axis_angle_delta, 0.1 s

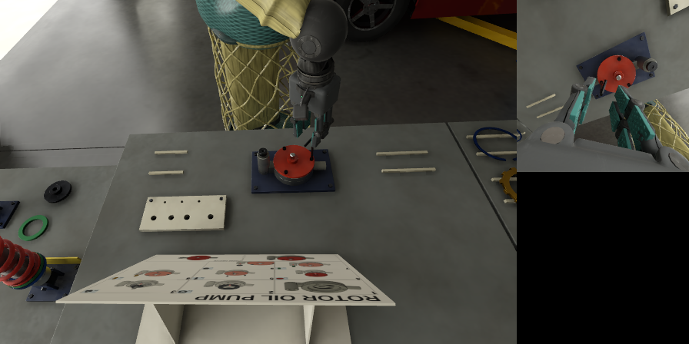R 730 -209 179, -4 8 -100, -92 -40 0, 36. Base. Camera 1091 -475 632, -55 20 -81, 42 91 -6

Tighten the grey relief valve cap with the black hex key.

position: 0.0 0.0 -0.9; rotation: 0.72 0.39 0.57 0.1; gripper: 2.0
base: 0.0 0.0 0.0
